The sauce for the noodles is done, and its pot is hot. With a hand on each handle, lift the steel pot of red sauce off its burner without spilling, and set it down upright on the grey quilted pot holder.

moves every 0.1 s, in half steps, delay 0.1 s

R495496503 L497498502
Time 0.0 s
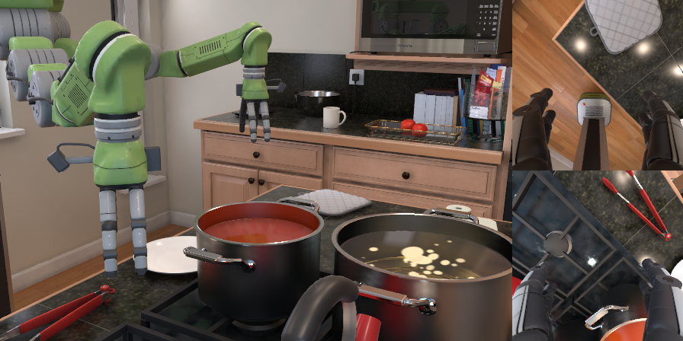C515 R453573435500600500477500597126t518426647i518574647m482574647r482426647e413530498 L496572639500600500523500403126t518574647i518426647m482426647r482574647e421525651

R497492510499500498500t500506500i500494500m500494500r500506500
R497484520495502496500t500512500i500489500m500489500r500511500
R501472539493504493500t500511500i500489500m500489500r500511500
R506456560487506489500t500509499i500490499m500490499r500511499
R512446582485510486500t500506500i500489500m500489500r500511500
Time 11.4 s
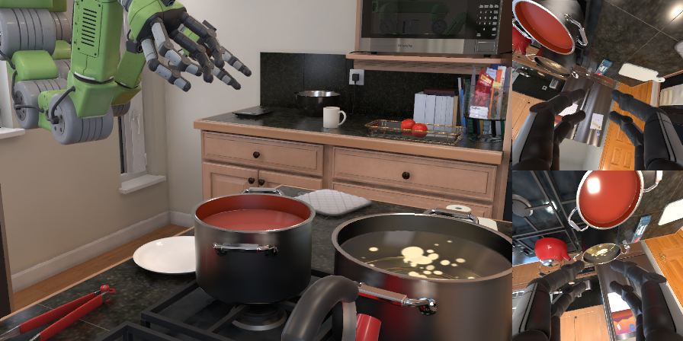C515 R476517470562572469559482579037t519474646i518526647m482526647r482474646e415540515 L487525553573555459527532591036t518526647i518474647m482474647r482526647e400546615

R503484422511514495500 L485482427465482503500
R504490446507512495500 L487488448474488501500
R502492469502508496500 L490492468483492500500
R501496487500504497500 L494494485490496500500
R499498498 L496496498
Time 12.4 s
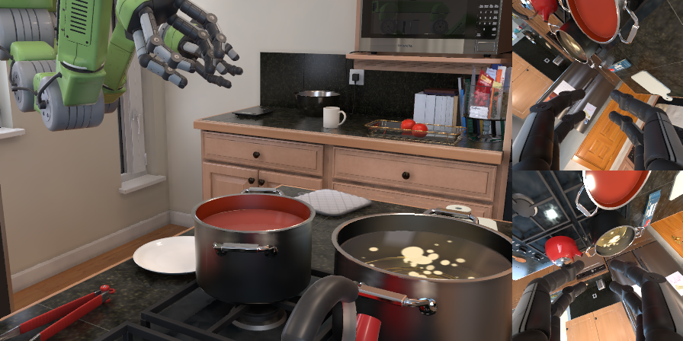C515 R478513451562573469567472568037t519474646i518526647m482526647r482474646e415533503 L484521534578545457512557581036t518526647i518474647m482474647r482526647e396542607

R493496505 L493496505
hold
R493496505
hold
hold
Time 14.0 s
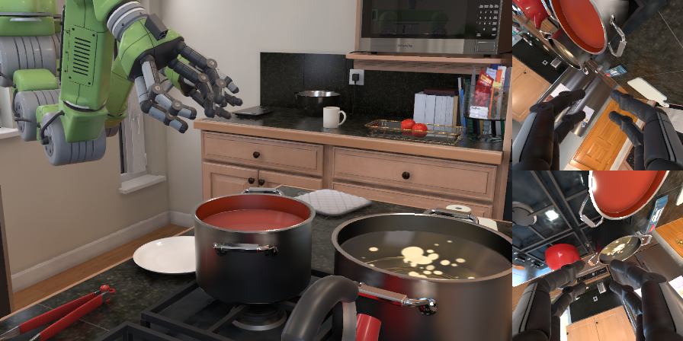C515 R477530451562572469567472568037t519474646i518526647m482526647r482474646e415548504 L484538535578545457512557581036t518526647i518474647m482474647r482526647e396558607

R497540502e500542497 L496540501e500540497
R497540502e500542497 L497542500e500540497
R497540502e499542498 L497540502e502540499
R497538502e499542498 L497540502e502538499
R495536503e499540498 L497538502e502536499
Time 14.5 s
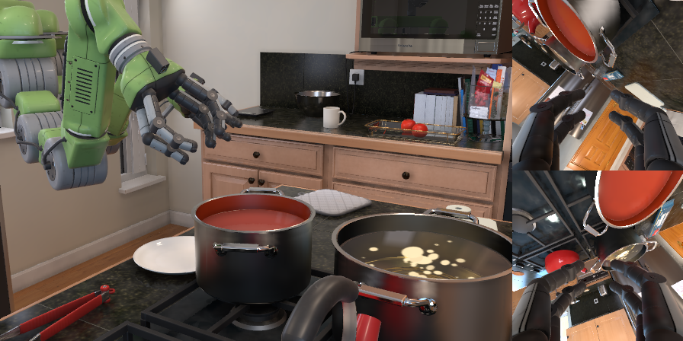C515 R477542451562572469567471568037t519474646i518526647m482526647r482474646e415562504 L484550535578545457512557581036t518526647i518474647m482474647r482526647e396571607

R495536503e500538497 L497536502e503536498
R497540502e499542498 L497538502e502538499
R497538502e500538497 L497536502e503538498
R497534502e500536497 L497536502e503536498
R497526502e502532496 L497528502e504532495
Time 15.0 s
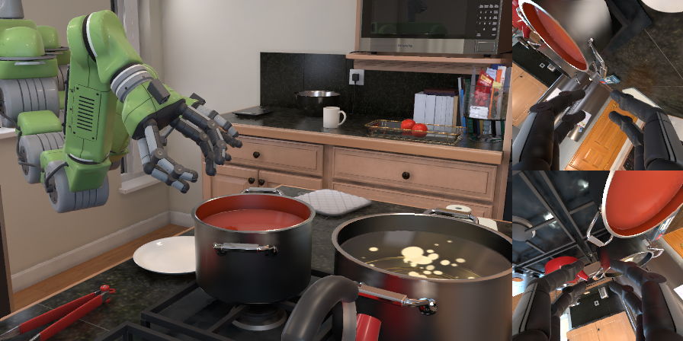C515 R477552451562573469567472568037t519474646i518526647m482526647r482474646e415570504 L484560535578545457512557581036t518526647i518474647m482474647r482526647e396580607

R497516502e502522496 L497518502e502522496
R497506502 L497506502
hold
hold
hold
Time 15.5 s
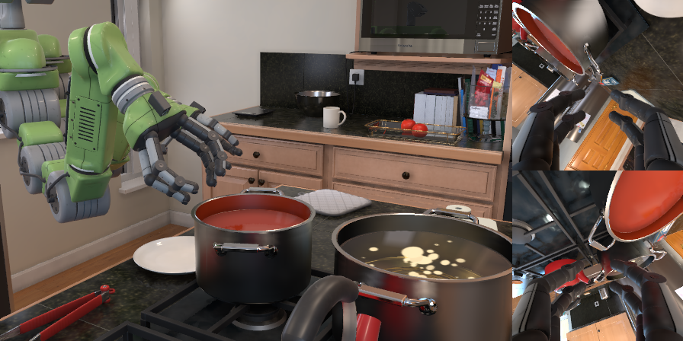C515 R477555451562572469567472568037t519474646i518526647m482526647r482474646e415575503 L484563535578545457512557581036t518526647i518474647m482474647r482526647e396585607

hold
R503504500 L506502498
R512512496500498500500 L515506497
R529524492 L530512491500498503500
R541536486500498500500 L544522483501496504500
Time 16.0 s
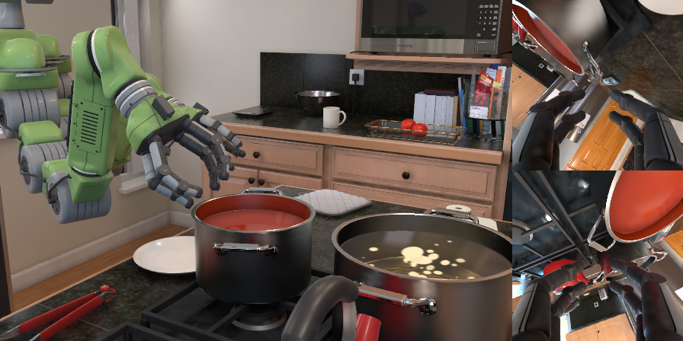C515 R479557450562573470567472569037t519474646i518526647m482526647r482474646e416576504 L486564534578545457512557581036t518526647i518474647m482474647r482526647e397584606

R546542485500498500500 L552524480501494504500
R546544485 L551528479500494503500
R540544487499498498500 L544528479500494503500
R532542490499496498500 L539528480501496502500
R525538494 L531524481501498502500
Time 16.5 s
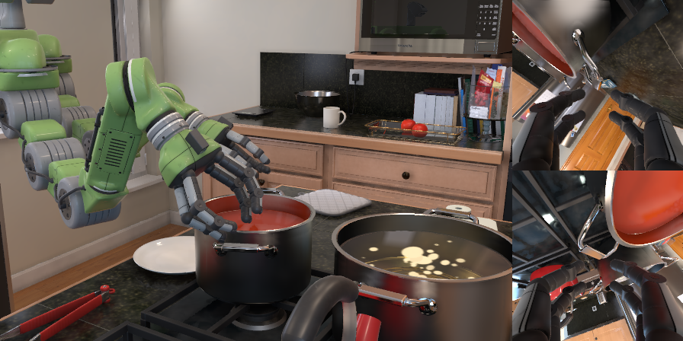C515 R492569446562573471566472570037t519474646i518526647m482526647r482474646e419578505 L500572528579548462505557582036t518526647i518474647m482474647r482526647e402575604

R520534498 L522526482
R513530501 L514522485
R507524503t500502500i500497500m500497500r500503500 L509518489t500497500i500503500m500503500r500497500
R502516503t500504500i500495500m500495500r500505500 L503510493t500495500i500506500m500506500r500494500
R501508504i500495500m500495500 L498508497t500495500
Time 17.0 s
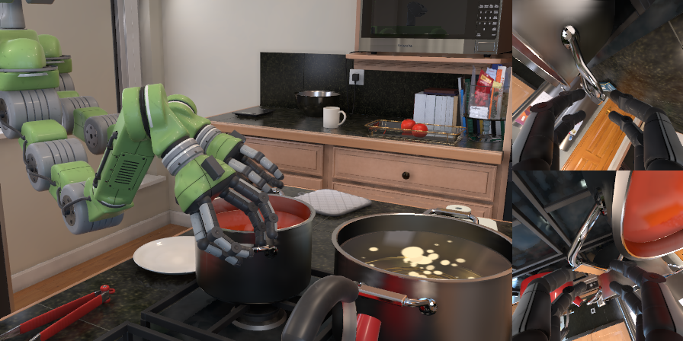C515 R497578445563573472565472571034t519475646i518525647m482525647r482475646e420582507 L506578523579549462504556582033t518524647i518475647m482475647r482525647e404566602

Rt500504500i500495500m500495500r500505500 Lt500495500i500506500m500506500r500494500
Rt500504500i500495500m500495500r500505500 Lt500495500i500506500m500506500r500494500
R497498502t500499500i500495500m500495500r500505500 Lt500495500i500506500m500506500r500494500
Ri500495500m500495500r500505500 Lt500495500i500506500m500506500r500494500
Rt500498500i500495500m500495500r500505500 Lt500495500i500506500m500506500r500494500
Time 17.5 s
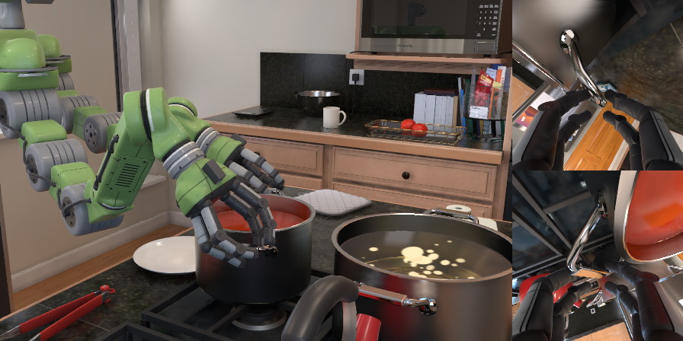C515 R497579445563573472565472571024t519478646i518518647m482517647r482483647e420583508 L506579522579549462505556582016t518516647i518484647m482484647r482516647e404565602

Ri500495500m500495500r500505500 Lt500495500i500506500m500506500r500494500
Ri500495500m500495500r500505500 Lt500495500i500506500m500506500r500494500
Ri500499500m500495500r500505500 Lt500495500i500501499m500506499r500494499
Rm500495500r500505500 Lt500495500m500506500r500494500
Rm500495500r500505500 Lt500495500m500504500r500496500
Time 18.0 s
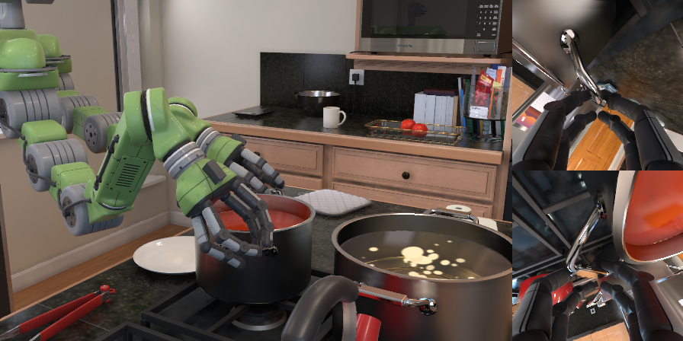C515 R497579445563573472565471571021t519477646i518514647m482510647r482490647e420583508 L506579522579549462505556582004t518508647i518488647m482493647r482507647e404565602

Rm500494500r500505500 Lt500498499i500508498m500504498r500496498
Rt500504499i500493497m500494497r500505497 Lt500492496i500518493m500515492r500485492
Rt500510497i500484494m500487493r500513493 Lt500486491i500529485m500525484r500475484
Rt500512497i500482493m500485492r500515492 Lt500481488i500534479m500531479r500469479
Lt500483489
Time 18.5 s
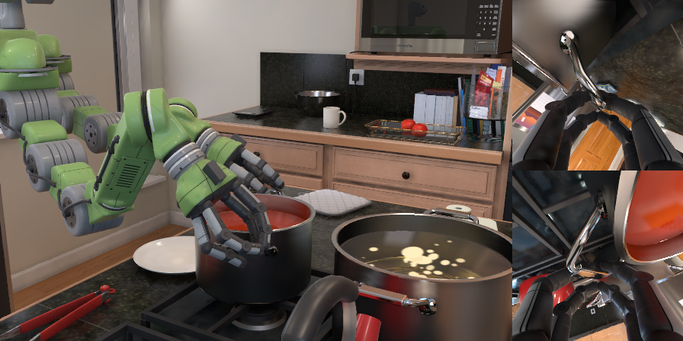C515 R497579445563573472565471571012t519481645i518510646m482505646r482494646e420583508 L506579522578549462505556582000t518503644i518492646m482495646r482505646e404565602

Rt500509497i500484492m500483491r500517491 Lt500483490i500532480m500531480r500469480
Rt500510496i500482491m500480489r500520489
Rt500512495i500480489m500477487r500523487
Rt500514494i500478487m500474484r500526485
Rt500515493i500476485m500471481r500529482
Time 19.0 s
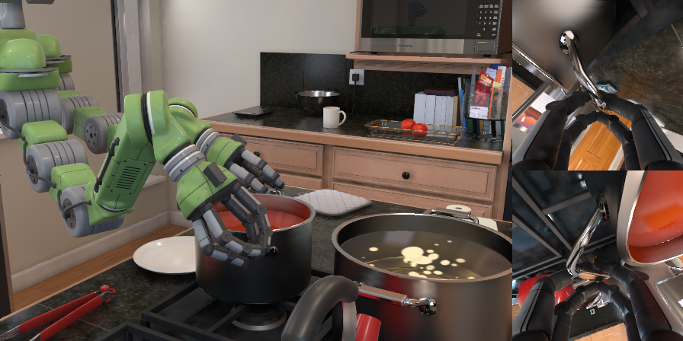C515 R497580445563573472565471571002t518486644i518504644m482505646r482495645e419583508 L506579522578549462505556582000t518502644i518493646m482495646r482505646e404565602

R495486503t500515494i500476485m500470481r500530481 L496492508
R493480505t500515494m500469480r500531481 L494488509
R493470505i500478486 L494478509
R493458505 L494464509
R493446505 L493446507t500482489
